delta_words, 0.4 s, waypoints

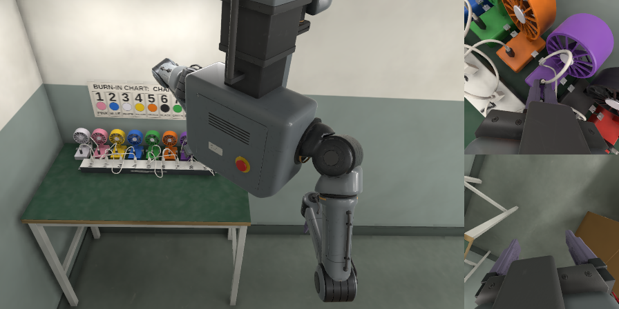R 399 1007 765, 0 100 0, 77 0 -63, 94. L -158 1084 1311, -34 82 46, 80 0 60, 11. Base. Camera 1133, 4 63 77, 100 -7 0

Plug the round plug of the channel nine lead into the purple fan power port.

R right 0 L left 1 down 10 near 1 tipaway 0 close 11 B500500500
